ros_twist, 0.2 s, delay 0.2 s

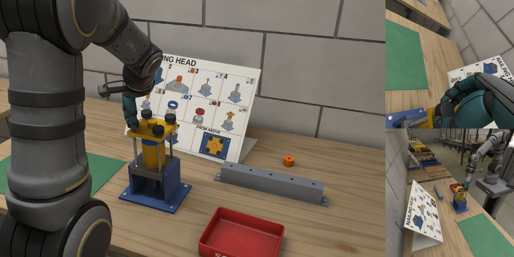R 461 143 223, 0 -1 -100, 75 66 -1, 20, tips 14 23 104, 21 55 106, 5 56 105. Base. Camera -174 -268 605, 82 33 -47, 38 -93 0

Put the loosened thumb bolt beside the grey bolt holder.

twist: {linear: {x: 0.000, y: -0.002, z: 0.002}, angular: {x: 0.02, y: -0.01, z: 2.00}}
gripper: {position: 0.006}
thumb: {thumb_x: -0.006, thumb_y: -0.001, thumb_z: 0.000}
index: {index_x: 0.000, index_y: 0.000, index_z: 0.000}
middle: {middle_x: 0.000, middle_y: 0.000, middle_z: 0.000}
cmd_vel: {linear: {x: 0.000, y: 0.000}, angular: {z: 0.00}}
